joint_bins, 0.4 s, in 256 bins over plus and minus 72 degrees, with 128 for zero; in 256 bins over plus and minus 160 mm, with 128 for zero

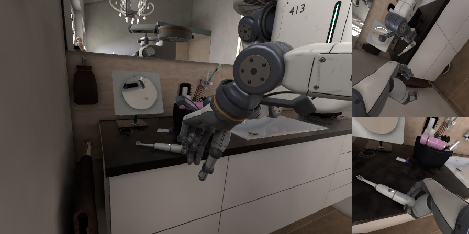R joints -27 -2 -10 122 -48 -103 129, 234 -272 24, 31 -19 -93, -52 -85 0, 23, tips 16 29 124, 23 66 125, 6 67 125, -10 40 61, -21 40 55. L joints 51 41 -76 115 71 -53 -41, 344 -4 113, 24 -6 -97, 23 97 -1, 41, tips 15 -19 124, 23 -75 125, 6 -74 125, -10 -41 66, -21 -39 59. Torso joints 723. Camera 529 270 293, -41 -88 -25, -91 41 6

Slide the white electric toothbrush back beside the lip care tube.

126 135 142 130 141 131 126 21 128 128 128 128 128 128 128 128 128 128 128 127 128 129 126 128 128 128 128 128 128 128 107 128 128 128 128 128 128 128 128 128 128 128 128 128 128 128 128
